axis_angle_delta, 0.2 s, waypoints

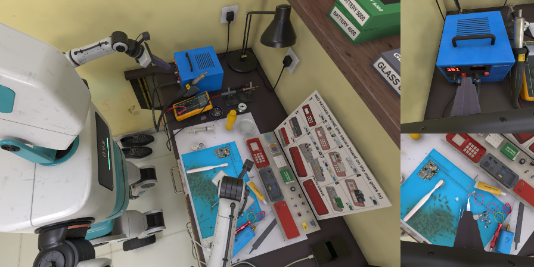R 503 -152 119, 22 13 -97, 51 -86 0, 0. L 383 499 126, 65 8 -75, 13 -99 0, 0. Base. Camera 333 -268 898, 13 43 -89, 97 -26 2

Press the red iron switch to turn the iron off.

right position: 0.0 0.0 0.0; gripper: 0.0
left position: 0.4 1.1 -3.5; rotation: 0.11 -0.76 -0.64 2.3; gripper: 0.0
base: 0.0 0.0 0.0
